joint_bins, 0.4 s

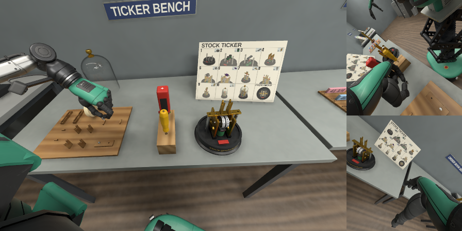R joints 27 66 21 120 83 -100 6, 417 -360 1098, 0 -1 -100, 94 35 0, 96, tips 15 -12 123, 21 106 124, 4 106 125, -13 107 122, -28 104 102. L joints 88 108 -79 114 129 -81 -78, 321 397 969, 0 0 -100, -15 99 0, 0, tips 17 -37 106, 19 -55 108, 6 -44 63, -10 -42 57, -22 -41 51. Torso joints 231. Base. Head 24 38. Camera 138 35 1284, 63 32 -71, 40 -92 -6

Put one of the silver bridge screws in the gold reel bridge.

128 128 128 128 128 128 128 255 128 128 128 128 128 128 128 128 128 128 128 128 128 128 128 131 86 151 137 121 134 178 1 128 128 128 128 128 128 128 128 129 128 128 128 128 128 129 128 128 128 128 128 128
